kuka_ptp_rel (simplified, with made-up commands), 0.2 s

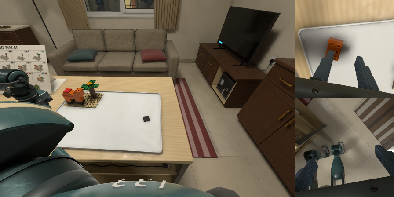R joints -21 134 29 112 -51 77 -143, 391 -279 273, 0 0 -100, 0 -100 0, 110. L joints 76 123 -94 103 -86 73 -101, 166 618 71, 0 -1 -100, 99 16 0, 40. Torso joints 358. Base. Head 31 41. Camera 101 43 494, 65 39 -66, 51 -86 0

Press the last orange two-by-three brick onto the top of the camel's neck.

R: PTP_REL {A1 -0.11, A2 0.01, A3 -0.03, A4 0.01, A5 -0.06, A6 -0.10, A7 0.00}
L: PTP_REL {A1 1.47, A2 2.26, A3 -4.55, A4 0.91, A5 -1.48, A6 -2.98, A7 -3.19}
